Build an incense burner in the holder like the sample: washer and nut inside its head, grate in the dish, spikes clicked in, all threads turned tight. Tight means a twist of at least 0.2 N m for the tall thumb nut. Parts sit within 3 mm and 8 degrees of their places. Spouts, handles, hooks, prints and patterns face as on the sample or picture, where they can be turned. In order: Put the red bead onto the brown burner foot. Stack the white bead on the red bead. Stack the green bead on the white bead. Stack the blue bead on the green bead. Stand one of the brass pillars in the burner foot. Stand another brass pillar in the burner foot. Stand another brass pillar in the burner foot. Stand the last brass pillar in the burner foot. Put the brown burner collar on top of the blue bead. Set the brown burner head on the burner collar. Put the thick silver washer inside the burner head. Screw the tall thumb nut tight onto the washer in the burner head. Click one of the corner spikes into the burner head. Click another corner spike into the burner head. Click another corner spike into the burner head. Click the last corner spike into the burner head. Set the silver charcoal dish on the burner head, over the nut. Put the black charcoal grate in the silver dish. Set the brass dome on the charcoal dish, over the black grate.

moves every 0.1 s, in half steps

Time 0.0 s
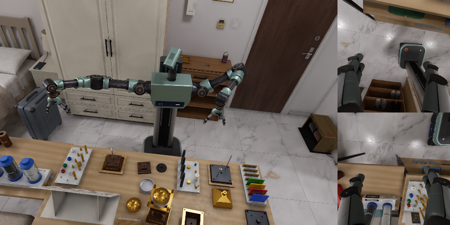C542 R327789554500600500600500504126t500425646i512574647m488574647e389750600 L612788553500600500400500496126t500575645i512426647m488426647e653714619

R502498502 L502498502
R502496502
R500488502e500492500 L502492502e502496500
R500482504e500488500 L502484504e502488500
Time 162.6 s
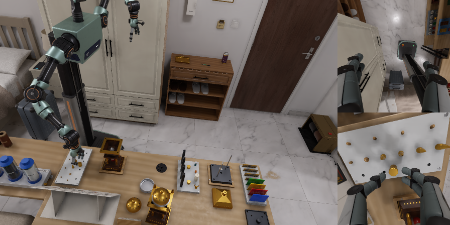C542 R378824479500600500520500598034t500474646i512525647m488525646e325718514 L448698693500600500476500403126t500575645i512426647m488426647e396624751

hold
R500508498
R500520496
R500526496
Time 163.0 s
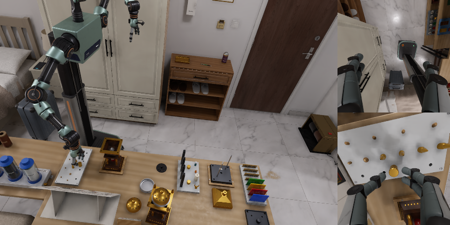C542 R378826478500600500520500598034t500474646i512525647m488525646e326720515 L448698694500600500476500403126t500575645i512426647m488426647e396624751

R500524498
R500514502
R498504502
hold
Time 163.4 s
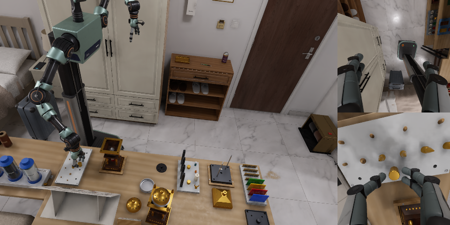C542 R378830478500600500520500598034t500474646i512525647m488525646e328724517 L448698693500600500476500403126t500575645i512426647m488426647e396624751

hold
Rt500505500i500495500m500496500
R498500500i500494500m500495500
Rt500505500i500494500
Rt500505500i500494500m500495500
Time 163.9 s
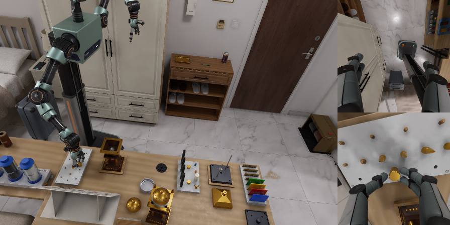C542 R378830478500600500520500598025t500479646i512520647m488521646e328724517 L448698693500600500476500403126t500575645i512426647m488426647e396624751

R500498502t500505500i500494500m500495500
Rt500505500i500494500m500495500
Rt500501500i500499500m500495500
Rt500503498i500497498m500498499
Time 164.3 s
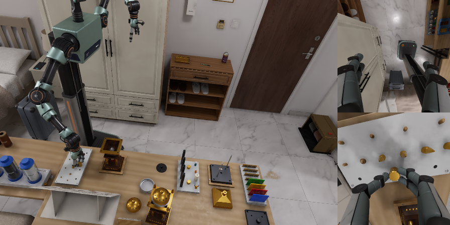C542 R378830478500600500520500598018t500482646i512516648m488517647e328724517 L448698694500600500476500403126t500575645i512426647m488426647e396624751

Rt500507497i500494497m500496498
R498496500t500510496i500493497m500495497
R500484500500498500500t500508497i500495498m500496498
R500470502
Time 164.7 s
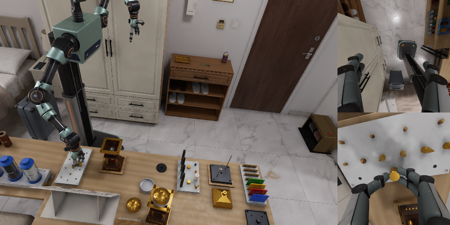C542 R379829478500600500519500598017t500483645i512516646m488517646e328723517 L448698693500600500476500403126t500575645i512426647m488426647e396624751

R506464501500492502500i500494499m500495499
R518460502500484500500i500493498
R541446503500476500500t500509497m500493498
R559430503500472500500t500510497i500492497
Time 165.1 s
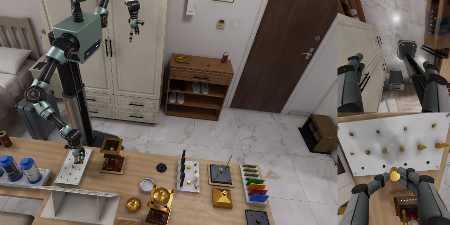C542 R383820478500600500508500600017t500483645i512516647m488517646e327717513 L448698693500600500476500403126t500575645i512426647m488426647e396624751

R567420502500472500500
R563420505500476500500
R559416505500476500500
R557410508500474500500
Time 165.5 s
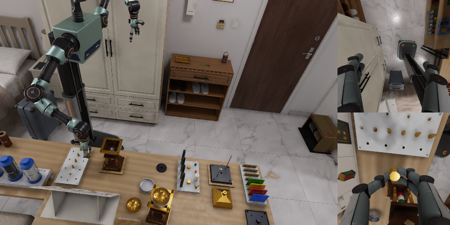C542 R397803479500600500489500599016t500483645i512516647m488517646e331711506 L448698693500600500476500403126t500575645i512426647m488426647e396624751

R553408508500472500500
R550410510502470500500
R548418515502466500500
R550428518500464500500
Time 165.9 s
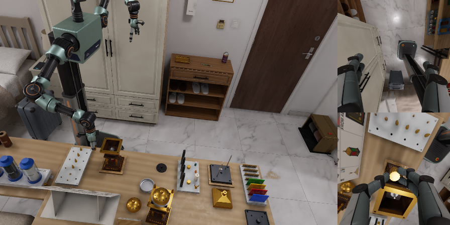C542 R409784481499600500467500594016t500483645i512516647m488517646e335703501 L448698693500600500476500403126t500575645i512426647m488426647e396624751

R557448522500464500500
R563470523500466500500
R574490528500464500500
R576506528500466500500
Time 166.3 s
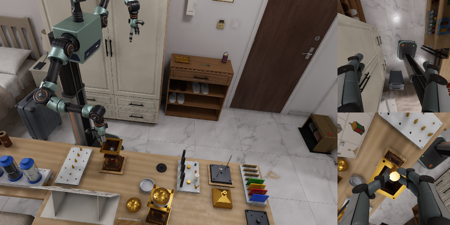C542 R423777485499600500443500582016t500483645i512516647m488517646e346717507 L448698693500600500475500403126t500575645i512426647m488426647e396624751

R565514525500470500500
R550516518500472500500
R527512511500480498500
R511506507500486498500
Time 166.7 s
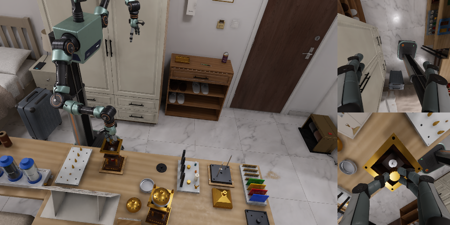C542 R434781489499600501428499569016t500483645i512516647m488517646e359728515 L449698694500600500476500403126t500575645i512426647m488426647e396624751

hold
R498500500
hold
hold
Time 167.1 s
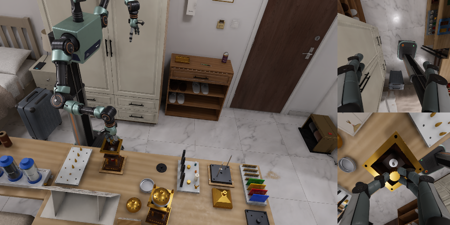C542 R435781489500600500425500567016t500483645i512516647m488517646e360728516 L448698693500600500475500403126t500575645i512426647m488426647e396624752

R496506496498500500500
R493516493
R491520493
R493518493
